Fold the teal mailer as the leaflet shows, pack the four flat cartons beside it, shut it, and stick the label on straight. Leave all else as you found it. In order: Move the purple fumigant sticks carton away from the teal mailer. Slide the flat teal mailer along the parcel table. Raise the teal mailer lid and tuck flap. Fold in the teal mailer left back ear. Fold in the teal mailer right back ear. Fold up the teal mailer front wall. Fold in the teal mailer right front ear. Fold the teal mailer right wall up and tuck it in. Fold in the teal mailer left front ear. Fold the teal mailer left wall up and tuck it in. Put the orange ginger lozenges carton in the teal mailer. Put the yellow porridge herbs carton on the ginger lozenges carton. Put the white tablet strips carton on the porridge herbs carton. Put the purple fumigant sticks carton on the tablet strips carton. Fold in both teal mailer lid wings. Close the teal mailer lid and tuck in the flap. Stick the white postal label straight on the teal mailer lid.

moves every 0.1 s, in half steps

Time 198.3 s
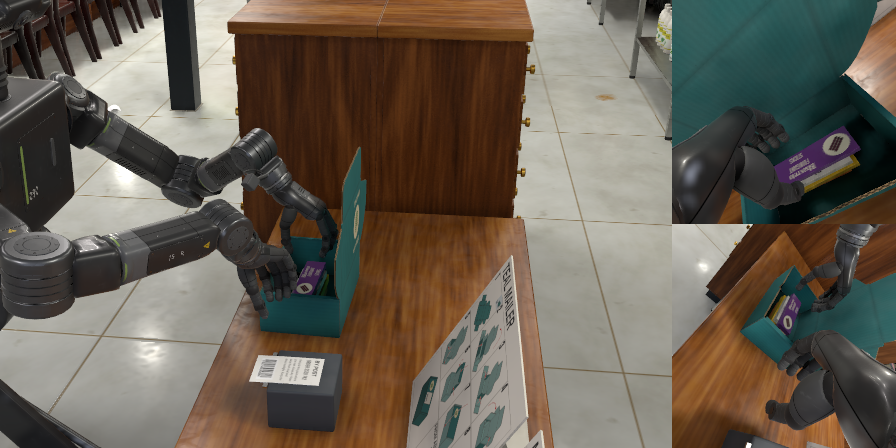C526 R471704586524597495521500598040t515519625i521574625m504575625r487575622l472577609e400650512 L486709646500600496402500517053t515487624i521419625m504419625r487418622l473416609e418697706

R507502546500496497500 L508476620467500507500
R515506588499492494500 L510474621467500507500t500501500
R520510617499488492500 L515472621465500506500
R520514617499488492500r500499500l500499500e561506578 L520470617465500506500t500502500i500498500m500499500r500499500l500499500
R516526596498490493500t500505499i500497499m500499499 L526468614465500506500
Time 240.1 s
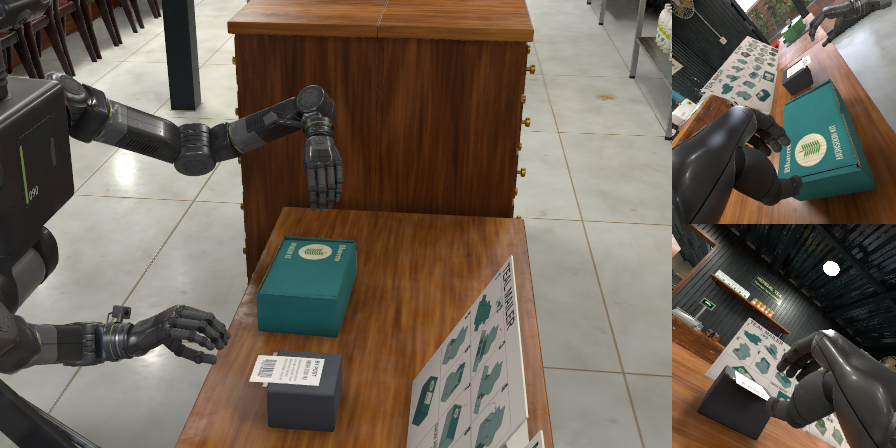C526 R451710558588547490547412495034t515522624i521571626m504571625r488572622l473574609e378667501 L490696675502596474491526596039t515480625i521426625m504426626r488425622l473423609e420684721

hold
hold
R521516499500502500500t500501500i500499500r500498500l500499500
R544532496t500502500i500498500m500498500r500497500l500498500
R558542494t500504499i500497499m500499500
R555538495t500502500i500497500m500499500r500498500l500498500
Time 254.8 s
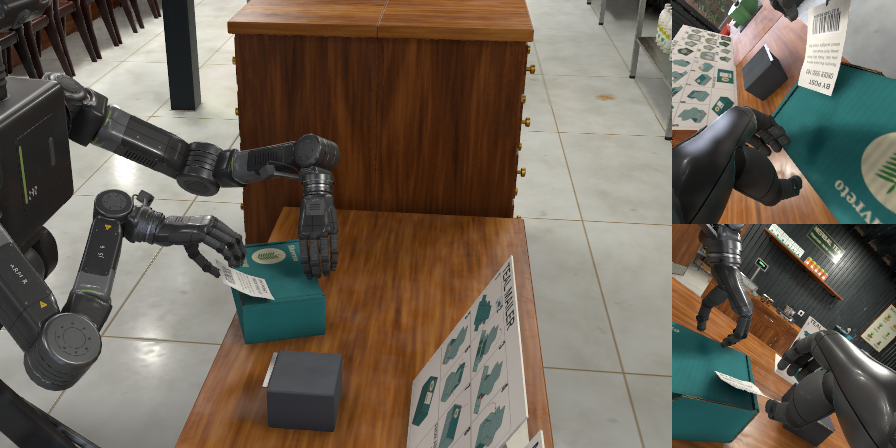C526 R451697608558582496581442494040t515520625i521574626m504575625r488575621l472577609e395697537 L490712635509600498508502600040t515481624i521424626m504426626r488425622l473423609e428686697

L497490510
L507482508
L527480498i500502499
L539492492i500495500
L531506493i500493501
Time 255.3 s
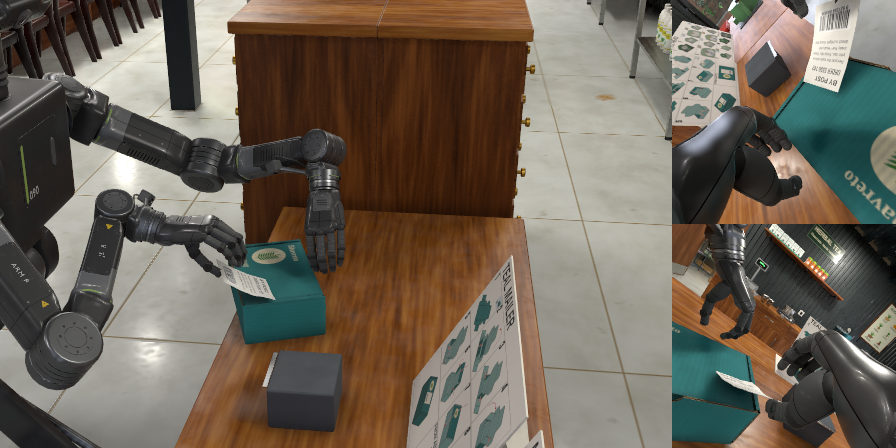C526 R451697608557582495581442494040t515520625i521574626m504575625r488575621l472577609e395697537 L494710636508600499508500600036t515480624i521432624m504426626r488425622l473423609e431683695

L515516497
Rt499499500 L503518500
Rt499499499 Li500499500
L497500500
L492488501
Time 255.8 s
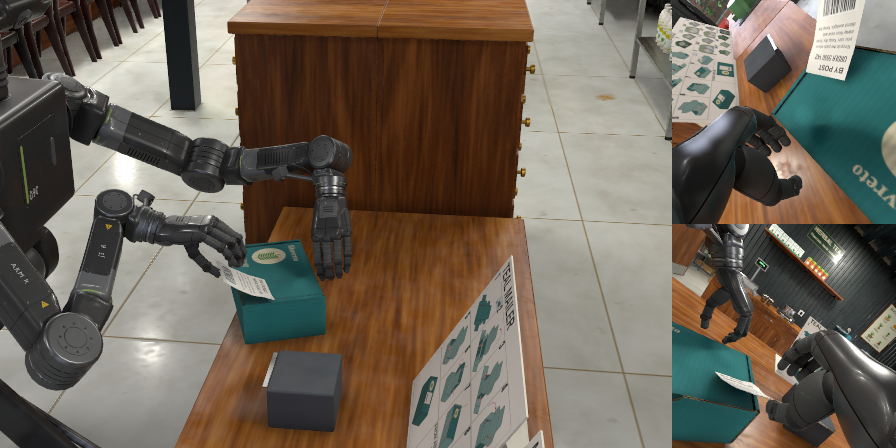C526 R451697608558582496581442494040t515519624i521574626m504575625r488575621l472577609e395697537 L496714635508600500508500600039t515480624i521426625m504426626r488425622l473423609e431682693

L480478502
L466476504
L451484508
Rt500500501 L441494510
L441500510
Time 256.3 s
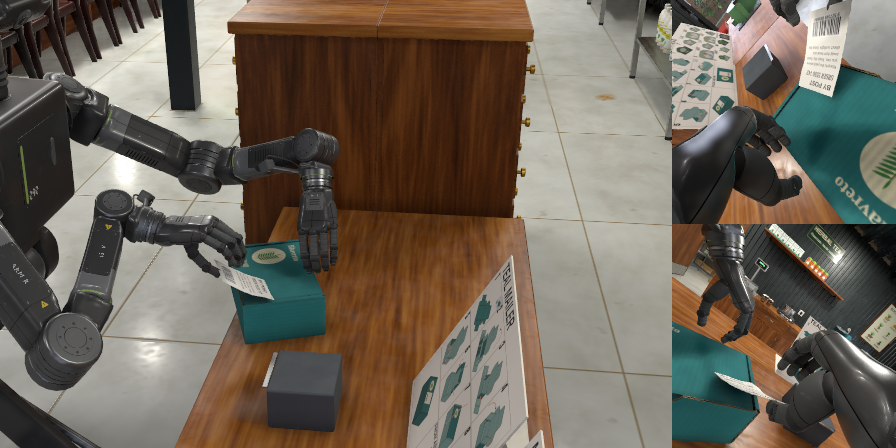C526 R451697608557582496581442494041t515519624i521574626m504575625r488575621l472577609e395697537 L488710637509600500508500600039t515480624i521426625m504426626r488425622l473423609e428686699

Rt500501501 L454506507
L474514505
L490518500
L498516499
Rt501500500 L497506498
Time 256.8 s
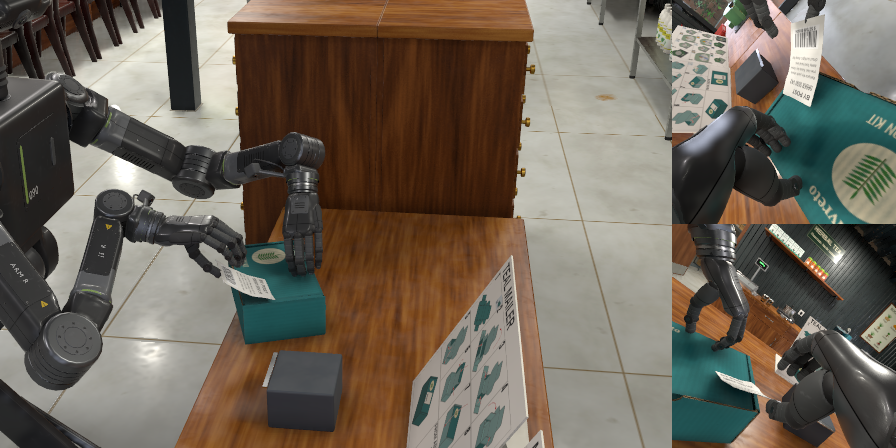C526 R451697608557582496581442494040t515520625i521574626m504575625r488575621l472577609e395697537 L482713638509600499508500600039t515481624i521427625m504426626r488425622l473423609e424690702

L494496501
L486488502
L471482505i500499500
Rt500500499 L462486506
L462498506
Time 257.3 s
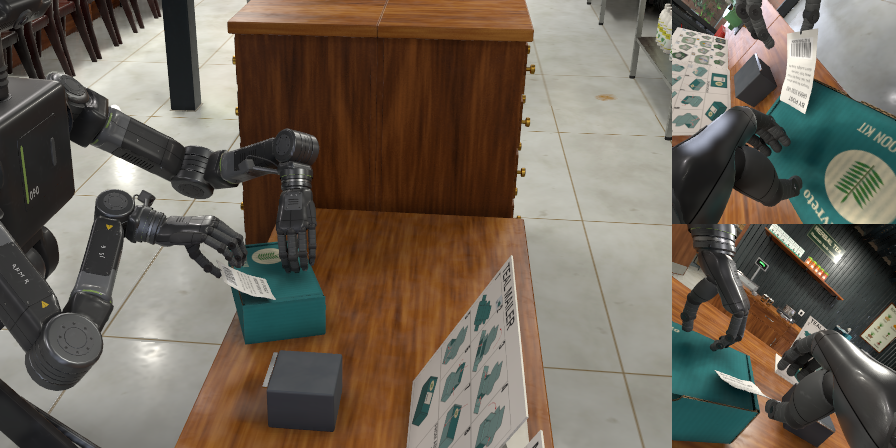C526 R451697608557582496581442494040t515520625i521574626m504575625r488575621l472577609e395697537 L478711638509600500508500600040t515481624i521426625m504426626r488425622l473423609e423691705

L472510504
Rt500499500 L486518502
L494518501
Rt499499500 L498512499
hold
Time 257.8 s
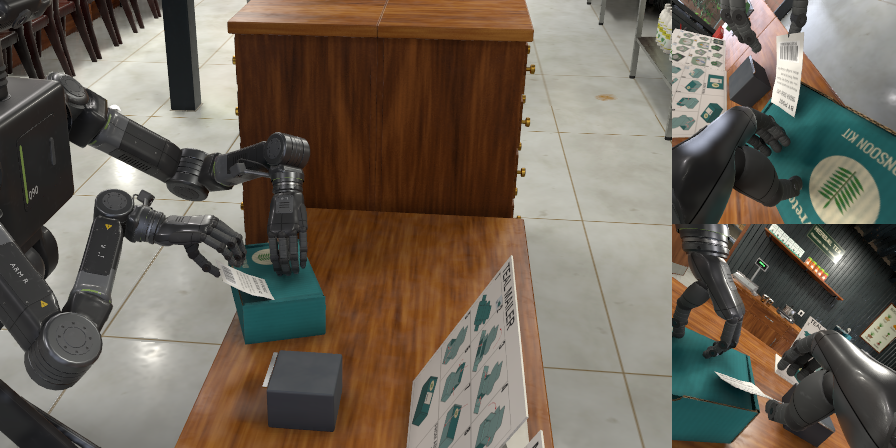C526 R451697608558582496581442494040t515519624i521574626m504575625r488575621l472577609e395697537 L475713639509600499508500600040t515481624i521426625m504426626r488425622l473423609e420693707

hold
hold
R503502500t500502500i500498500m500499500r500496500l500496500
R506506502500498500500t501507499i500495499m500498499r500494500l500494500
R506506502500494497500t501514498i500492498m500496499 Li501500501
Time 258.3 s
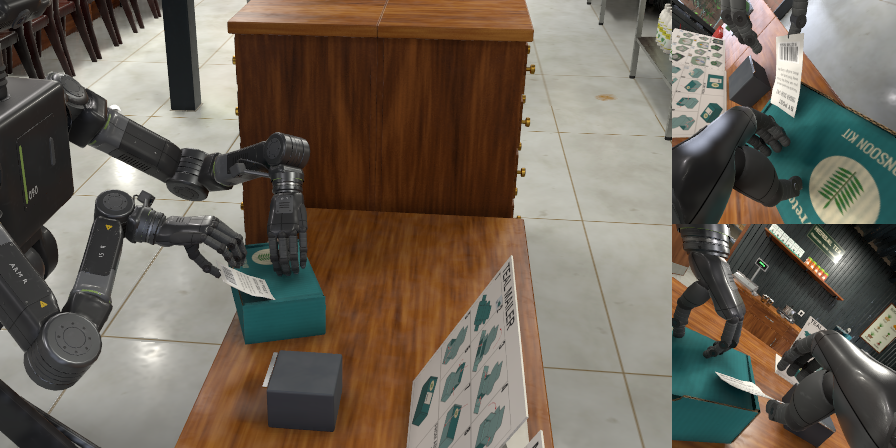C526 R451697608558582496581442494038t515521624i521573625m504574625r488572621l472573609e395698537 L475713639509600500508500600040t515481624i521426625m504426626r488425622l473423609e420693707

R500504503502488494500t501516497i500492498m500496499
R496502502503484490500t501516496i500492498m500496499
R494502501503480487500t501506499i500497500m500498500 Li500499500
R493500499503480487500t499488503i500505502m500500501r500502500l500502500 Lt500499500
R494500498503478487500t499486504i500506502m500500501r500501500l500501500
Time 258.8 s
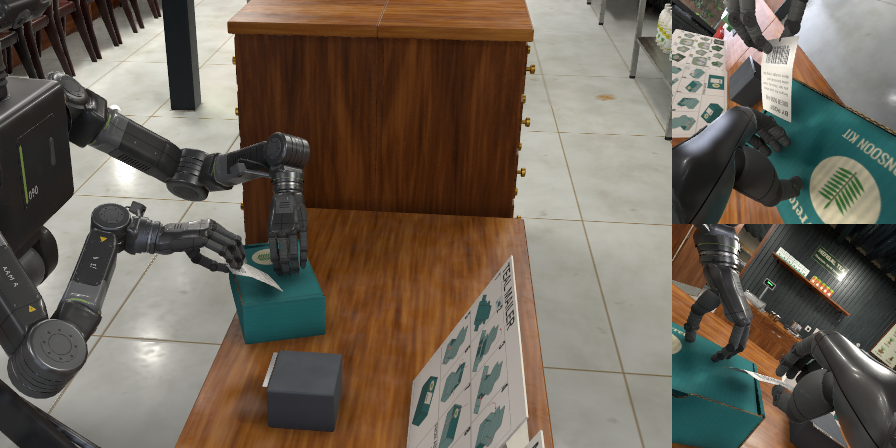C526 R451698609564577504577436503017t516535622i521565624m504570624r488569621l472571609e391696530 L475713639509600499508500600040t515481624i521426625m504426626r488425622l473423609e420693707

R494500501503478487500t499488503m500499501
R494502501503478487500t500496501i500499500r500498500l500498500e476482456 Lt501498500
R494502501503480487500t500503500i500499500m501500500r500495500l500495500
R496500499503480487500t501510498i500496499m500499499r500495500 Li500498500
R496502499503478487500t501517496i500493499m500497499
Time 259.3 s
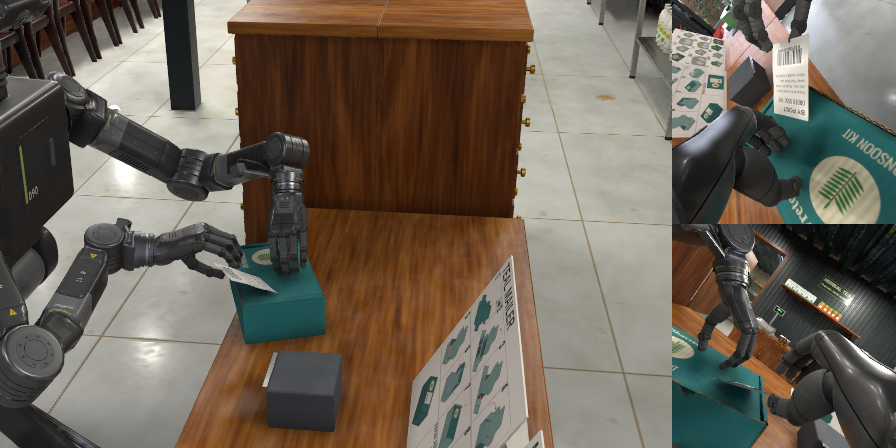C526 R450698610570570517568428514026t515527624i521567625m504569625r488566621l472568609e385693520 L475713639509600499508500600040t515481624i521426625m504426626r488425622l473423609e420693707

R497502498503478487500t501517495i500492498
R497502498503480487500t502519493i500490497m500495499 Li501498501
R497502498503480487500t501511496i500494498m500497499
Rt498484505i500506502m500500501r500501500l500501500
R498500499501494496500t497476507i500509503
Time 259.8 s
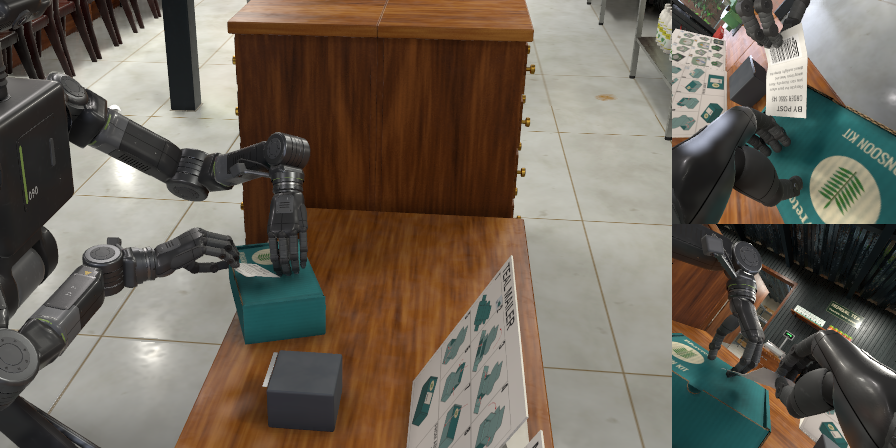C526 R450699610573562529558422523001t517545619i521559623m504564624r488565621l472567609e378690514 L475713639509600499508500600040t515481624i521426625m504426626r488425622l473423609e420693707

Rt498474507
Rt499483503i500502501
Li500498500
Rt500497500
Rt500501499
